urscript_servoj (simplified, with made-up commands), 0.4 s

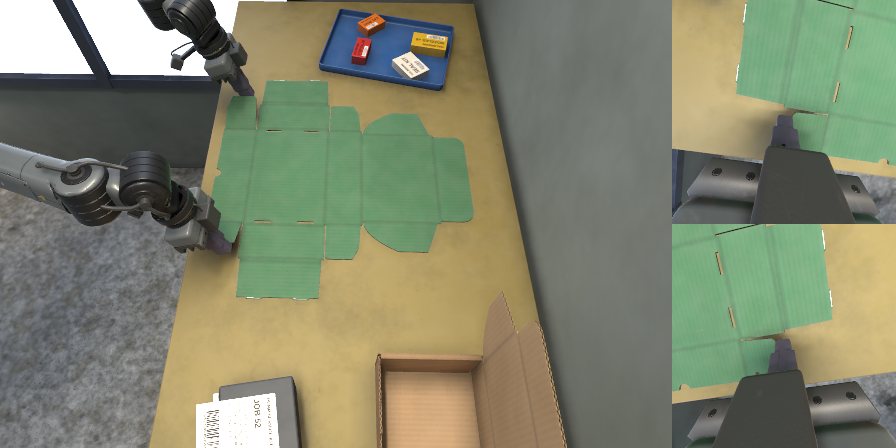R joints -6 4 0 100 -32 -72 16, 455 -212 41, 33 9 -94, 28 -96 1, 0. L joints -8 26 -47 113 38 -78 31, 342 161 40, 33 10 -94, 28 -96 0, 0. Torso joints 562. Base. Camera 776 -534 800, -16 49 -86, 95 31 0
right: servoj([-0.1040, 0.0727, 0.0082, 1.7471, -0.5509, -1.2591, 0.2804])
right: rq_move(255)
left: servoj([-0.1400, 0.4540, -0.8224, 1.9691, 0.6663, -1.3625, 0.5352])
left: rq_move(255)
set_torso([0.562])
set_base([0.000, 0.000, 0.0000])

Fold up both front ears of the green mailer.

right: servoj([-0.1244, 0.0601, -0.0799, 1.8414, -0.5144, -1.3395, 0.3281])
right: rq_move(254)
left: servoj([0.0632, 0.4757, -1.0467, 1.9733, 0.7510, -1.4936, 0.6366])
left: rq_move(254)
set_base([0.000, 0.000, -0.0002])
